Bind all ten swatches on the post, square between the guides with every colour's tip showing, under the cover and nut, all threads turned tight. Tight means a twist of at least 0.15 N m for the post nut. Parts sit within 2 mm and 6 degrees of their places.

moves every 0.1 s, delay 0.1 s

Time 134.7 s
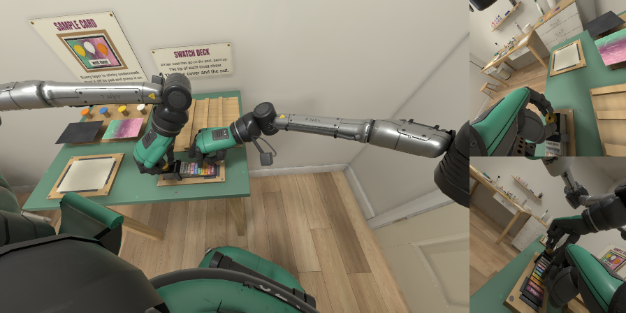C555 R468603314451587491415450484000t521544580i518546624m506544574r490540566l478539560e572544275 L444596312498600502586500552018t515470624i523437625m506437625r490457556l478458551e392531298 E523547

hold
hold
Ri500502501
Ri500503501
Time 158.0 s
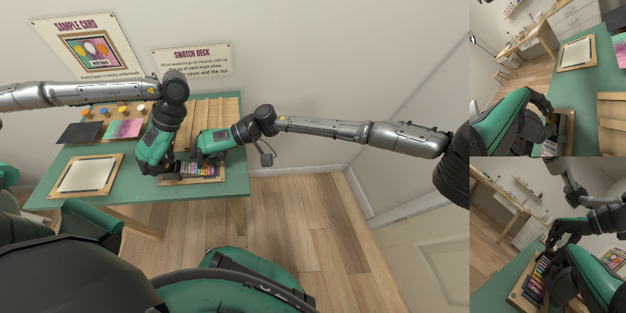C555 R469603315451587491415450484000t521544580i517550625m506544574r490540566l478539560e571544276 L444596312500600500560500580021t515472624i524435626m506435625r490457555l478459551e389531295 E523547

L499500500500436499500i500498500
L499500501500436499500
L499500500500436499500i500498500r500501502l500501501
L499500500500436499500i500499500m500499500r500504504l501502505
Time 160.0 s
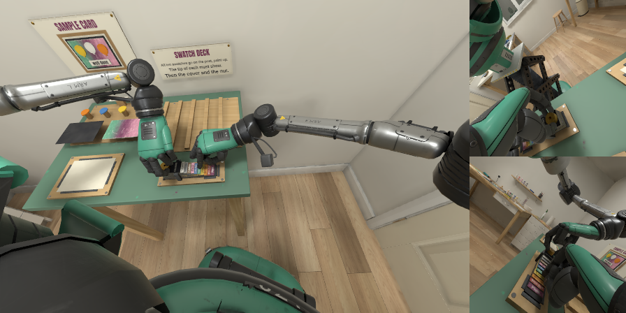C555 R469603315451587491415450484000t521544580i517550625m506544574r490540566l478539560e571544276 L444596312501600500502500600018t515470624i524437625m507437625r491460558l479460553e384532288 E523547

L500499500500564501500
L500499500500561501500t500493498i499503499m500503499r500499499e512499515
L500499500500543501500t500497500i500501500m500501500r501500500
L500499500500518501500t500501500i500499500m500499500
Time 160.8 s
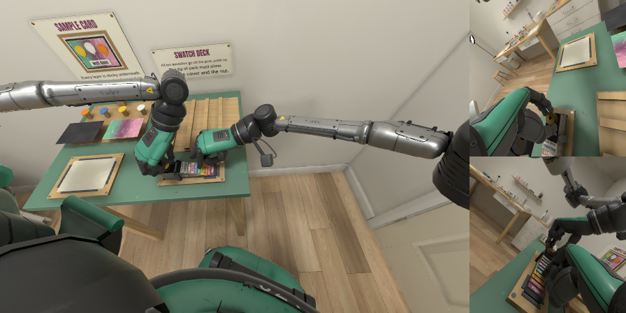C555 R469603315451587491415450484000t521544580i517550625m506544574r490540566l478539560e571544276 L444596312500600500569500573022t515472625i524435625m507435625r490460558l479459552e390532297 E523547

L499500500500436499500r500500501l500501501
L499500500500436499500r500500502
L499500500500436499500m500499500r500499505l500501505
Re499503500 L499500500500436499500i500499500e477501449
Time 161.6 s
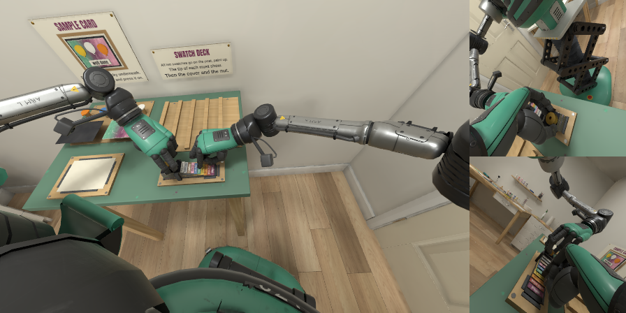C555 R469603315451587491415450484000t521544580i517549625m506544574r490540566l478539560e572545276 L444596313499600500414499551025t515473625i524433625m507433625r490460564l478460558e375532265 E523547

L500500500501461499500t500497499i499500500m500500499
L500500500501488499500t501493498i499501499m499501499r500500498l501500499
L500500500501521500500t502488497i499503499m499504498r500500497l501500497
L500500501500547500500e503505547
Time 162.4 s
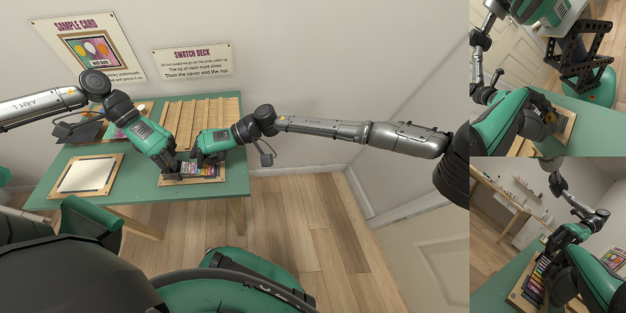C555 R469603315451587491415450484000t521544580i517549625m506544574r490540566l478539560e572545275 L444596313500600501424500565017t517469624i524437625m506437625r491460562l479460556e376531269 E523547

L500499500500564501500l501499498
L500499500500564501500r500499497l500499498
L501500500500564501500
Ri499508501 L501500500500564501500t498489497r500499498l500499498e520499529
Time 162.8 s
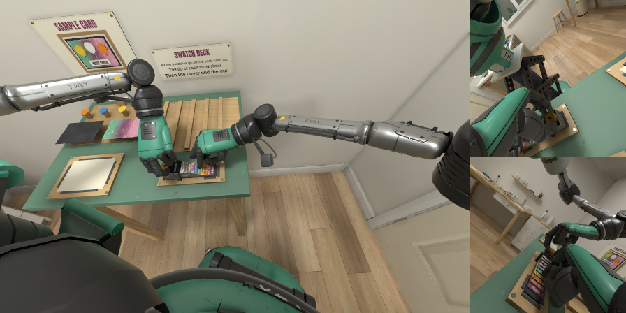C555 R469603315451587491415450484000t521544580i517550625m506544574r490540566l478539560e572545275 L444596312500600501502499600018t516469625i523437625m506437625r490459559l479459553e384532288 E523547

L500499499500564501500
L500499499500560501500t497490497r499499499
L500499499500539501500t497491497
L500499500500517501500r500499499
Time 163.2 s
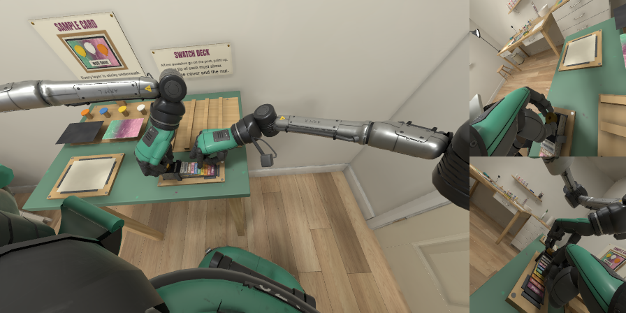C555 R469603315451587491415450484000t521544580i517550625m506544574r490540566l478539560e571545275 L444597312501600500577499564017t516469625i523436625m506437625r490458557l478458551e391532297 E523547

Lm500503498r500499499
hold
hold
Lt499490497m500505498
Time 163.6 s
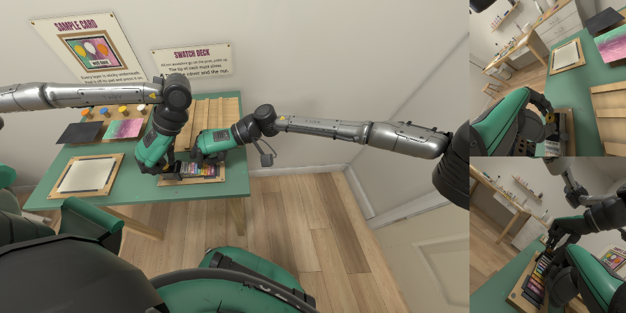C555 R469603315451587491415450484000t521544580i517550625m506544574r490540566l478539560e571545276 L445597312500600500586500552018t515469624i523436625m506436625r490457556l478458551e392532298 E523547

L499499499
hold
hold
Ri498508501
hold
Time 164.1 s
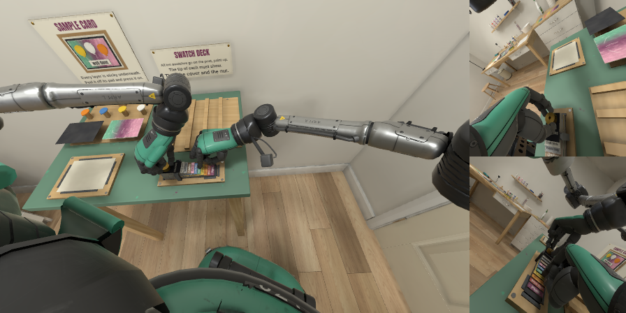C555 R469603315451587491415450484000t521544580i517550625m506544574r490540566l478539560e571545275 L444597312500600500586500551018t515469624i523437625m506437625r490457556l478458551e392532298 E523547

hold
hold
hold
hold
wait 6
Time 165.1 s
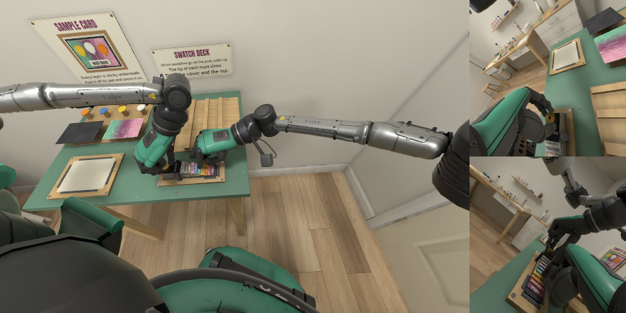C555 R469603315451587491415450484000t521544580i517550625m506544574r490540566l478539560e571545275 L444597312500600500586500551018t515469624i523437625m506437625r490457556l478458551e392532298 E523547

hold
Lt498489497i500505498m500504499
hold
hold
hold
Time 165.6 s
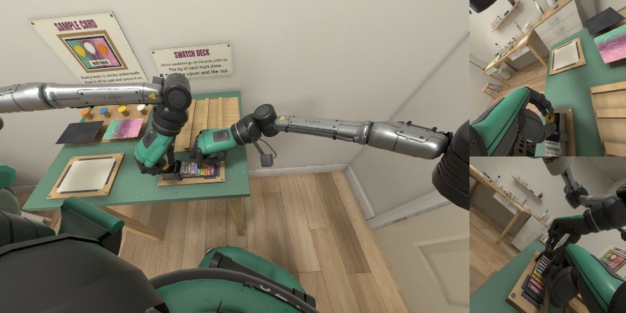C555 R469603315451587491415450484000t521544580i517550625m506544574r490540566l478539560e571545275 L444597312500600500586500551017t514469624i524437625m506437625r490457556l478458551e392532298 E523547

hold
hold
hold
hold
hold
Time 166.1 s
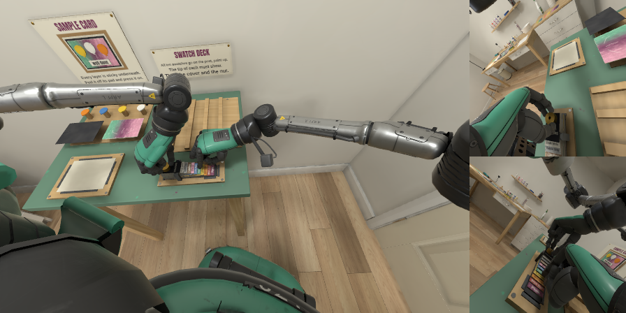C555 R469603315451587491415450484000t521544580i517550625m506544574r490540566l478539560e571545275 L444597312500600500586500551017t514469624i524437625m506437625r490457556l478458551e392532298 E523547

hold
hold
hold
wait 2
L500499500500503500500t500495498i499502499m500502499
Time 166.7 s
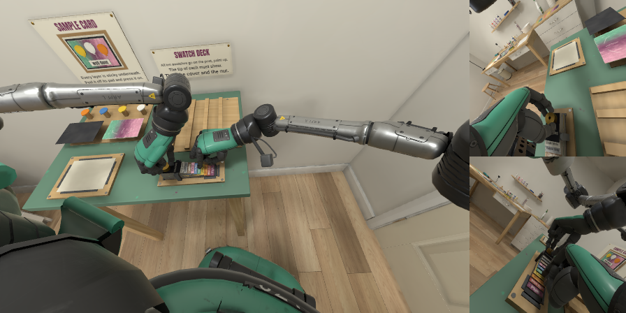C555 R469603315451587491415450484000t521544580i517550625m506544574r490540566l478539560e571545275 L444597312500600500586500551017t514469624i524437625m506437625r490457556l478458551e392532298 E523547

L500499500500501500500t501500500i500501500m500501500
L499499500500480500500t500501500i500499500m500499500
L499499500500454499500t500502500i500498500m500498500
L499500500500439499500t500502500i500498500m500497500
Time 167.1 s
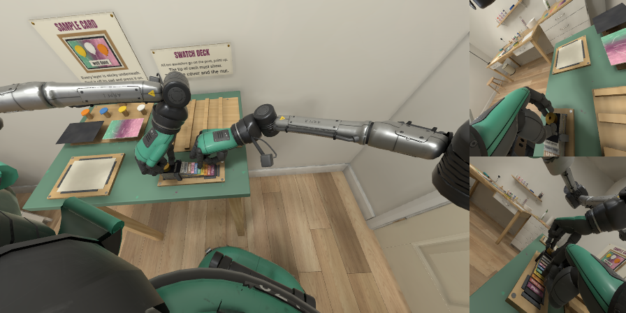C555 R469603315451587491415450484000t521544580i517550625m506544574r490540566l478539560e571545276 L444596312500600500576500565021t514471624i524436625m506435625r490457556l478458551e391532298 E523547

L499500500500436499500t500502500i500498500
L499500500500436499500t500502500r500500501l500500501
L499500500500436499500r500500503l500501501
L499501500500436499500t501501500i500499500r500501503l501502505
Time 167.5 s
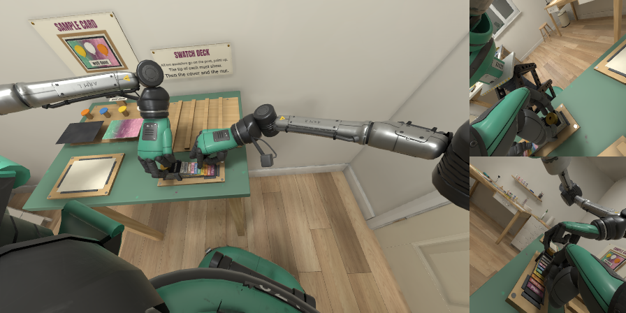C555 R469603315451587491415450484000t521544580i517550625m506544574r490540566l478539560e571545276 L444596312500600500498500600025t514473624i524434625m506433625r490457557l478458552e385532290 E523547

Re499503500 L499501500500436499500r500502507l500501503e477500450
L499500500500436499500i499499500r500501504l501502504
L500500500500436498500t500497500i499502500m500503500r500501506l500501505
L499500499500436499500t500495500i500504500m500505500e488500435
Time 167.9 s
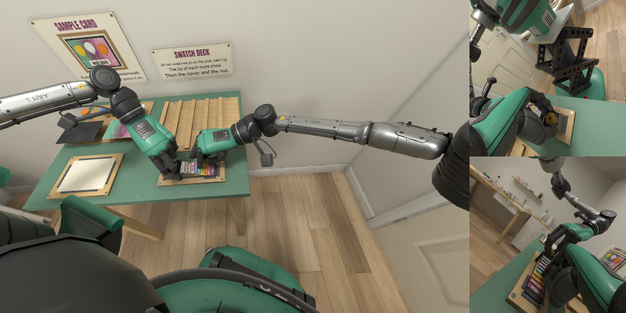C555 R469603315451586491415450484000t521544580i517550625m506544574r490540566l478539560e572545275 L444596313499600500421499561026t515474624i524433625m506433625r490459563l479461556e377532271 E523547

L500500500501440499500t500495500
L501500500501460499500t500499500i500501500m500501500
L500500500501487499500t501496499m500501499l501500500
L500500500500521500500t502491497i499502499m500503498r500500497l501499498e501504520
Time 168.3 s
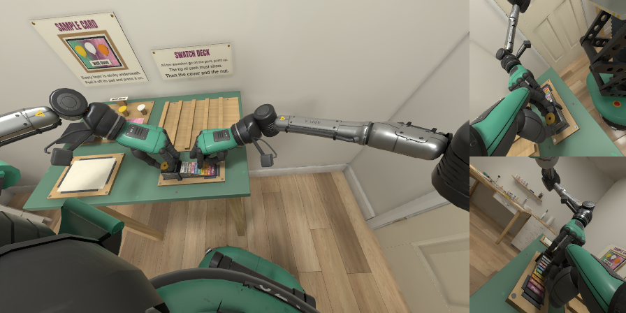C555 R469603315451587491415450484000t521544580i517550625m506544574r490540566l478539560e572545276 L444596313499600500400499497020t514472625i524436625m506436626r490460566l478461560e373530250 E523547

L500500501500547500500t501492498
L500500501500561500500t500495499i500501500r500500497l501500497
Ri498509502 L500500501500564500500t499494498i500501500r500500497l500500498
L500500500500564500500t498493498i500502499m500503499r500500497l500500498
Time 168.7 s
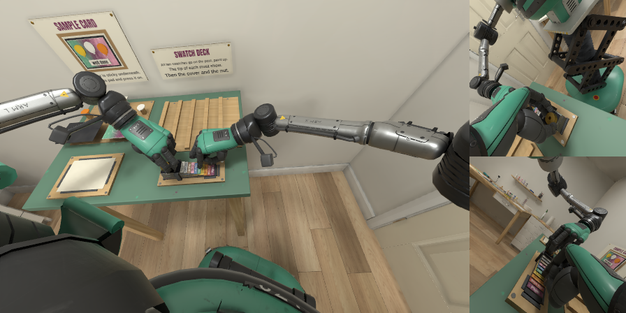C555 R469603314451587491415450484000t521544580i517550625m506544574r490540566l478539560e572545275 L444596312500600500418500557019t516470624i524436625m506437625r490460563l479461557e375531263 E523547

L500500500500563501500t498492498i499504499m500504499r500500497l500500498
L500499500500563501500t498491498r500500497l501499498
Ri499508501 L501499500500564501500t497491497l501499498
L500500500500564501500t497490497i500504499m500505498r500499497l500499498e522498536
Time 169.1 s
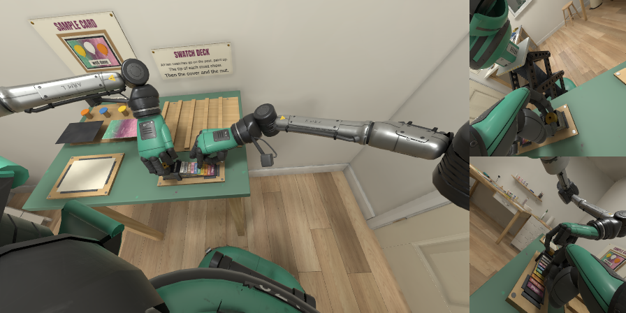C555 R469603315451587491415450484000t521544580i517550625m506544574r490540566l478539560e572545275 L444596312501600500491500600018t517470624i523436625m506437625r490460560l479460554e382532284 E523547

Ri499507501 L500500500500564501500i500505499l500500498
L499499500500563501500
L499500499500559502500t497493498i499504499m500503499l500500499
L499500500500541501500t500498500i500501500m500501500l500499500
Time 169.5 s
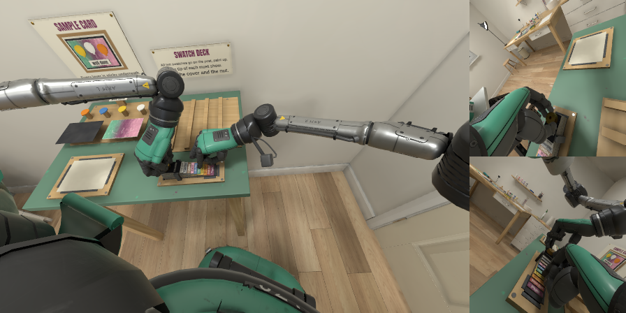C555 R469603315451586491415450484000t521544580i517550625m506544574r490540566l478539560e571545275 L444596312501600500571500570017t517470624i524436625m505438625r490459557l479460552e390531296 E523547

Lt501500500i500499500m500499500r500500501l500500501
L499500501500482500500t502501500i500498500m500498500
L499500501500454500500t501502500i500497500m500498500
L499500501500439499500
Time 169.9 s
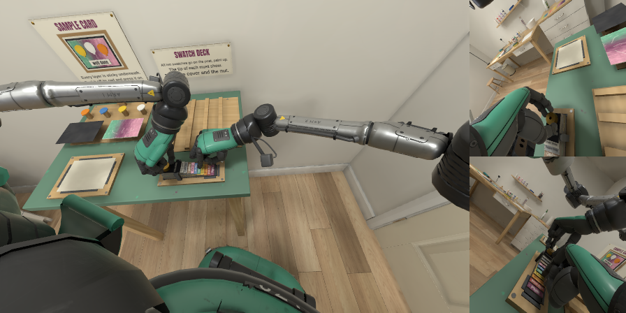C555 R469603315451587491415450484000t521544580i517550625m506544574r490540566l478539560e571545276 L444596312500600500576500565021t517472624i524434625m505436625r490459558l478459553e391532298 E523547

L499501500500436499500i500499500
L499500500500435499500i500501500
L499500500500435499500i500501500
L499500500500435499500t499500500m500498500r500500502l500500502
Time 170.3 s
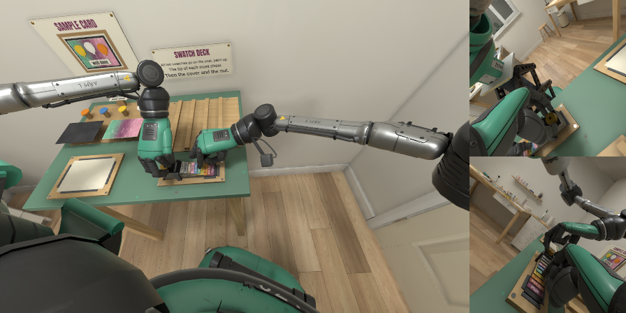C555 R469603315451587491415450484000t521544580i517550625m506544574r490540566l478539560e572545275 L444596312500600500498500600023t517472624i524433625m505435625r490459558l478460553e385532290 E523547

L500500500500435499500t499501500i500499500r500501504e477500450
L500500500500435499500m501498500r500501504
L500500499500435498500t498498500i500503500m501502500r500501506l501501505e484502439
Ri498508501 L499499499500435498500t499498500i500501500m501500500
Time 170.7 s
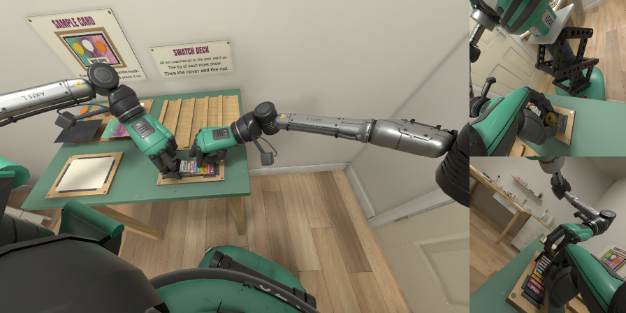C556 R469602314451586491415450484000t521544580i517550625m506544574r490540566l478539560e572544275 L444595312499600500421499561025t516473624i524433625m506433625r490460562l478460555e376530271 E523547

L500499499500440498500t499494499i500503499m500502499r500499502l501501503e493498437
L500500499500461499500t500501500i500503500m500503500r500499501l500500501
L501500501500487499500t500497500i500502500m500502500
L500501501500521500500t501493498i499503499m500503499r499500498l500500498
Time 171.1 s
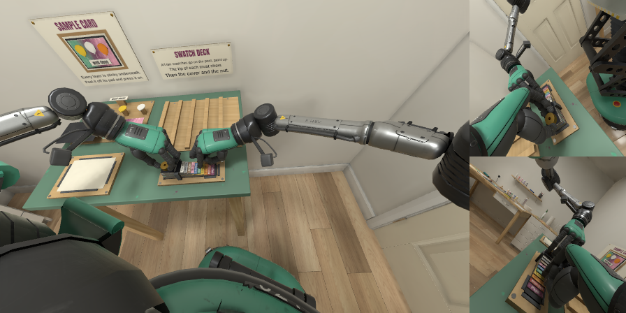C555 R469603315451587491415450484000t521544580i517550625m506544574r490540566l478539560e572545276 L444596312500600500400500498021t515472624i524437625m506436625r491459566l479461559e373530250 E523547

L499500501500547500500t501491498
L500500501500560500500t500494498m500501499r500500497l501500497
L500500501500563500500t498494499m500502500r500500497l501500498
L501499502500564500500t496493498i500502500m500503499l501500498
